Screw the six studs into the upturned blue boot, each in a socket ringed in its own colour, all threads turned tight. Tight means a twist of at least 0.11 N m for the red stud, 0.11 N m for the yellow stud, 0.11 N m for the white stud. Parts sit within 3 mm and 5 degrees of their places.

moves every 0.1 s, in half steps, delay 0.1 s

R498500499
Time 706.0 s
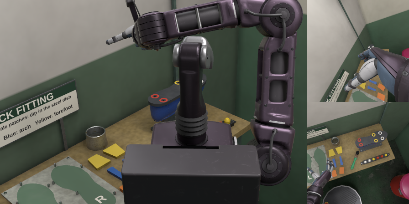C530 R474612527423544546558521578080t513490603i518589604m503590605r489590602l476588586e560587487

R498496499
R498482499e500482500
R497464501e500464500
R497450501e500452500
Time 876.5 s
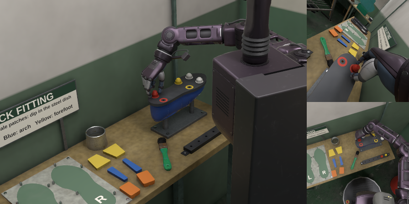C530 R490697606500600499431500428014t512521604i513558606m505537562r492534555l482533550e564645600

R501500498502492501500t500504500i500494500
R500500500503524499500t500504500
R500500500501556498500t500501500i500497499e550476516
R500500500501578498500t501505499i501493498m500500499r500500499l500500499
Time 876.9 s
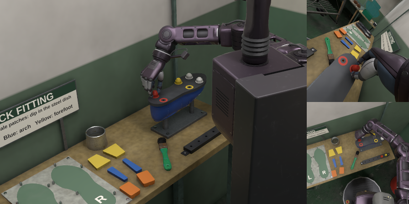C530 R490697606500600500428500431010t512523605i513555606m505537562r492534555l482532550e565645600

R500500500500588500500t502510497i502489496m500500497r500500497l500500498
R501500498502588501500t502511497i502487496l501500498
R501500498502584501500t502511497i502487496m500500497l501500498e511412496
R501500498502578501500t501511497m500500497r500500498l501500498
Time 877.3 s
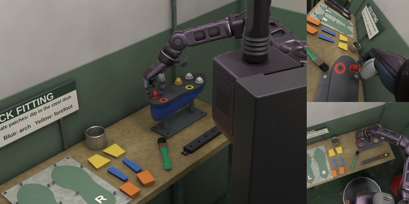C530 R490697606501600501401501489008t513524604i513554605m505537559r492534553l483533548e575632603

R501500498499570502500r500500498e478418480
R502500496500566500500m500500497r500500498l500500498e487464489
R502500496500572500500e498518504
R501500498500588500500t503511497m500500498r500500498l500500498
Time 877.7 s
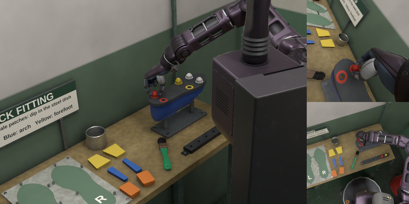C530 R490697606501600500407501536008t511524604i514554605m505537555r492534550l482533546e572623601

R500500500500602500500
R501500498502610501500t504511497m500501498r500501498l500501498
R499500497502614501500e424502474
R499500497502616501500e409496462
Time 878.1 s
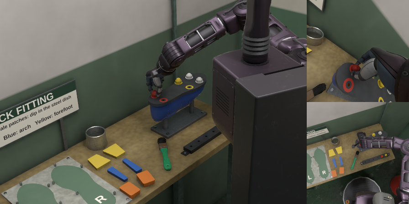C530 R490697606500600500446500584009t513524604i514553605m505537554r492534548l482533544e566626600

R499498497501610498500e410494456
R500500496501604498500r500501499l500501499e410476442
R499498497500588500500t501506499i500494499l500501500e418468440
R499498497500564500500t500501500i500501500r500499500l500500501e438476449
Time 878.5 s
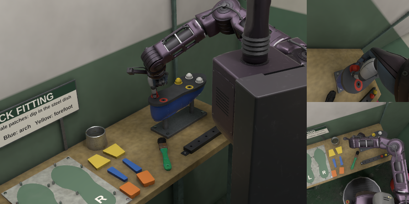C530 R490697606500600500517500599009t513523604i514553605m505538553r492535548l482534543e549624591

R499498497500536500500t500498500i500502500r500499501l500499501e464488469
R499498497500516500500t501496500i501504500l500499500
Rt501494500i500506500m500499502r500500502l500500501
Rt500496500m500499506r500498502l501499503
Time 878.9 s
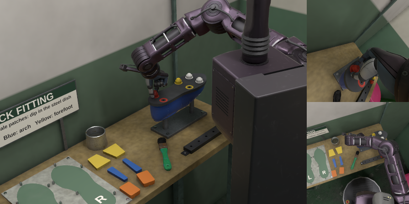C530 R490697606500600500539500592016t513519604i514558606m505537553r492534549l482533544e541621584

Rt500498500i499503500m500499506r500499504
R501500498500496500500m500500505r500500504
R501500498500486500500m500500504r500500502l500500501
R501500498500470500500r500500502l500500501e523504520
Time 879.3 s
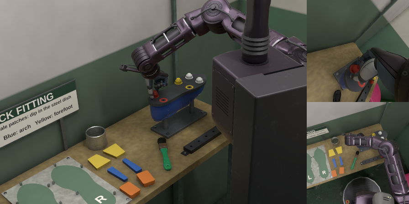C530 R490697606500600500536500593018t513517604i513561606m505536560r492533553l482532547e541621585

R501500498500444500500l500500501e548516542
R503500499500418500500r500500502l500500501e575530560
R503500499500400500500l500500501
R501500498500390500500l500500502
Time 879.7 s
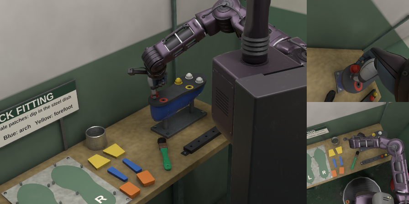C530 R490697606501600500495500600019t512517604i513561606m505536562r492533554l482532548e550623591

R499498497500386500500
R499498497498388499500
R501500498498392499500e575522528
R501502498497398501500
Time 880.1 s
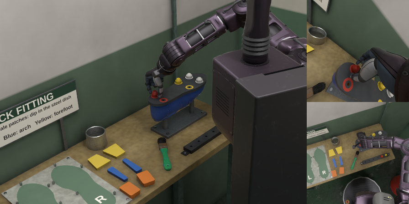C530 R490697606502600500421501561019t513517604i513561606m505536562r492533555l482532550e569625600

R500500500499408502500
R498498499499420502500
R497498501500426500500
R498500499500424500500
